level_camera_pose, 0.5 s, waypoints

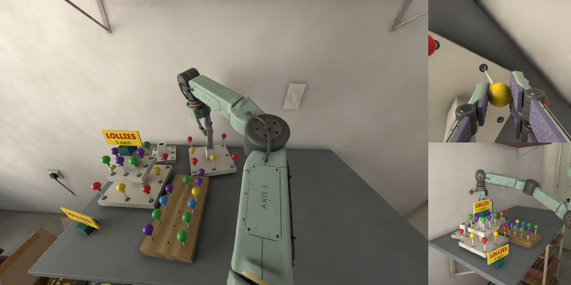R -37 328 619, 22 95 20, 72 -30 63, 22. Base. Camera 471, 0 54 84, 100 0 0
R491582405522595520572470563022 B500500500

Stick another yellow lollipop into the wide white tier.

R491588405522596520572470563018
